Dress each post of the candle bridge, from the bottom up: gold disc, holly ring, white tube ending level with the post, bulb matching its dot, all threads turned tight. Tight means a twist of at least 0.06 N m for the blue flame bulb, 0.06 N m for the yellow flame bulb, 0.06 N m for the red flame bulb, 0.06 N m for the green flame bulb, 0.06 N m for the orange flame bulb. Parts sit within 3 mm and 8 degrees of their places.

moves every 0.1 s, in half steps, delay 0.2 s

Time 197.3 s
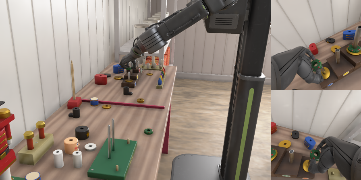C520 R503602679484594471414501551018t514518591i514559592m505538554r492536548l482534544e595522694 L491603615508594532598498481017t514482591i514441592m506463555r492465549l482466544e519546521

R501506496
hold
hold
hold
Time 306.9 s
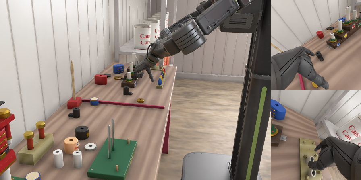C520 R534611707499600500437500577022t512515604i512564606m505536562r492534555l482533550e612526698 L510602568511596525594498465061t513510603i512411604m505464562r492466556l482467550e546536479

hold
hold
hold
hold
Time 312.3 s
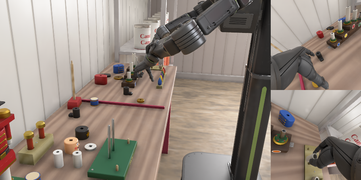C520 R522602696501600501426500568009t513522604i513550605m505537556r491534550l482534545e606527697 L510602568511596525594498465061t513510603i512411604m505464562r492466556l482467550e546536479

R422450424503472499500
R425460427503474499500e435506479
R441480443502482501500
R460500462500490500500
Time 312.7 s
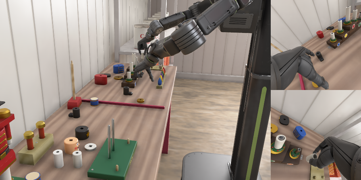C520 R509594683502600502416500555009t513522604i513550605m505537556r491534550l482534545e596528694 L510602568511596525594498465061t513510603i512411604m505464562r492466556l482467550e546536479

R480508479t502507499i500494499
hold
hold
hold
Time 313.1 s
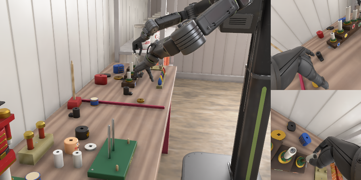C520 R503594678502600503414500551009t514523605i513551606m505537556r491534550l482534545e591529692 L510602568511596525594498465061t513510603i512411604m505464562r492466556l482467550e546537479

hold
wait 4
Rt499507498i501493497
hold
hold
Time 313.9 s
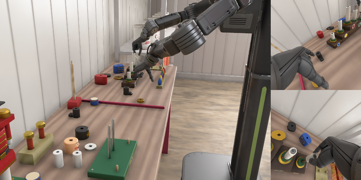C520 R503594678502600502414500551009t514523605i513551606m505537556r491534550l482534545e591530692 L510602568511596525594498465061t513510603i512411604m505464562r492466556l482467550e546537479

hold
hold
hold
hold
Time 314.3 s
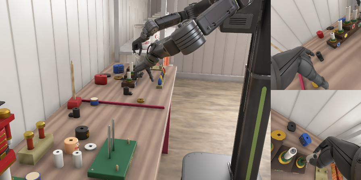C520 R503594678502600502414500551008t513523604i513551605m505537556r491534550l482534545e591530692 L510602568511596525594498465061t513510603i512411604m505464562r492466556l482467550e546537479

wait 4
R503508499
R502518501
R502524501
R502526501
R503530499
R503536499
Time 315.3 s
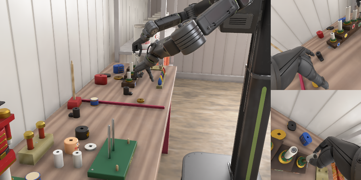C520 R503597679502600502414500551008t513523604i513551605m505537556r491534550l482534545e591531691 L510602568511596525594498465061t513510603i512411604m505464562r492466556l482467550e546537479

R503544499
R501548498
R503538499
hold
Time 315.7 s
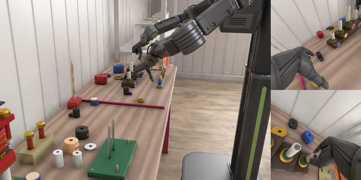C520 R503602679502600502414500551008t513523604i513551605m505537556r491534550l482534545e590533690 L510602568511596525594498465061t513510603i512411604m505464562r492466556l482467550e546537479

R503506499
hold
hold
hold
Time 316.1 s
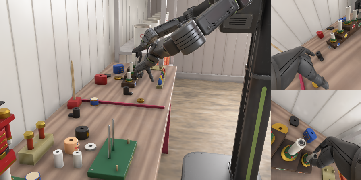C520 R503607679502600502414500551008t513523604i513551605m505537556r491534550l482534545e590535689 L510602568511596525594498465061t513510603i512411604m505464562r492466556l482467550e546537479

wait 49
Rt501505499i501495499 L510500514499504502500t500493501i500508502
R501496498t500502500i500498500 L521500534497510503500t500488501i500514502
Rt500499500i500501500 L535502562494520506500t500485501i500516501
R503494499t500499500 L545504582491528510500t500487500i500512500
R508478496t500498500i500502500 L551506594490536511500t500488500i500511500e467520576
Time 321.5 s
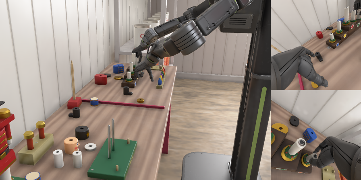C520 R503607678502600503414500551009t513522605i513552606m505537556r491534550l482534545e590535689 L512602571511597524592499462047t513502604i512421606m505464562r492466556l482467550e545538482

R520460490500498500500t500498500i500503500 L555506598490538511500t500496500i500503500
R547454473500490500500t500495500i500508500m500500501r500500501l500500501 L555504598488540511500t500492500i501507500m500500498r500500498l500500498
R577462456500482500500t500492500i500512499m500499503r500500502 L553504595488540511500t500496500i500504500m500500501r500501500l500500499
R605482442498474499500t500495500i500509499 L554504593488540511500m500500501r500500501l500500501
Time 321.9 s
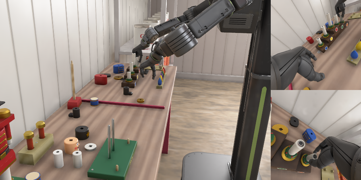C520 R504605678502600503414500551013t513520605i513554606m505537556r491534550l482534545e591534690 L518604584509598517585501447030t513490605i512432605m505464562r492466556l482467550e541541491

R618502433497470501500t500498500i500504500m500500505r500500502l500500501 L554506593490540511500i500502500m500500501r500500501l500500501e476504595
R624516429496468501500l500500501 L555506598490540511500t500494499i500507499m500500498r500499499l500500499
R625524427496468501500r500500502l500500501e567478520 L554508599490540511500t500499500i500501500m500499500r500500499l501500500
R621536430496468499500l500500501e556484514 L555518598490538511500i500499500l501500500
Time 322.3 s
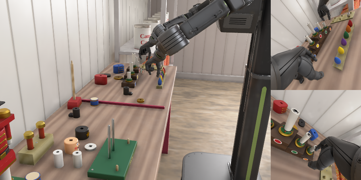C520 R521601669501600503408500538023t513514605i513565605m505536560r491534552l482534546e605529696 L528605602506600507569502427023t513486605i513436605m505464562r492466556l482467550e535543510

R611546435496470499500m500500501r500500502l500500501 L551530590491534510500m500500501r500500501l500500501
R585556452l500500501 L540540565494524506500
R555554467498488499500r500500502l500500501 L525540540i500499500
R527540481 L512530516
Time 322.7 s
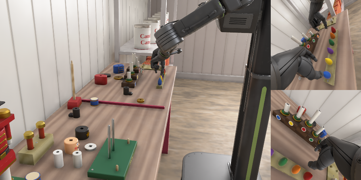C520 R540607658500600501402500522023t513515605i513564606m505536562r491534554l481534548e613528698 L536608618500600500552500414022t513485604i513437605m505463562r492466555l482467550e535545527

Rl501500501
hold
R503500499
Rl500499501
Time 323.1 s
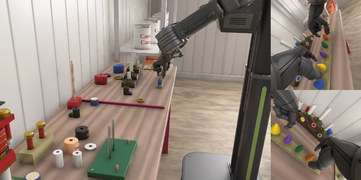C520 R544613656500600500402500518023t513515605i513564606m505536562r491534555l481534548e614530697 L538613621500600499549500413023t513485605i513436605m505464562r492466556l482467550e537547529

hold
hold
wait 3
R501510498t500505500i500494500 L503510497t500495500i500505500
R501520496500502500500 L506522496
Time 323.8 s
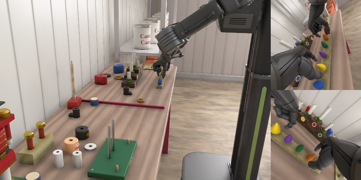C520 R544613656500600500402500518023t513515605i513564606m505536562r491534556l482533550e614530697 L538613621500600500549500413023t513485605i513436605m505464562r492466556l482467550e537547529

R501524496t500505500i500494500 L506526496t500495500i500505500
R501520496t500505500i500494500 L503520497t500496500i500505500
Rt500504500i500494500 Lt500496500i500505500
R501504498t500505500i500494500 Lt500496500i500505500
